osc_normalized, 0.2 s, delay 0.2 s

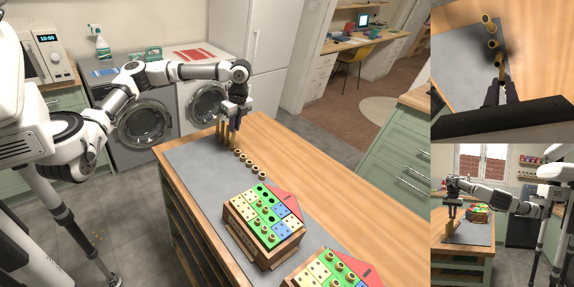R 777 -7 119, 0 0 -100, 100 -1 0, 14. Base. Camera 316 -536 606, 45 63 -63, 83 -55 4

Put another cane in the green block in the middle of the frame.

[-0.047, -0.120, 0.272, 0.000, 0.000, 0.000, 0.86, 0.000, 0.000, 0.000]
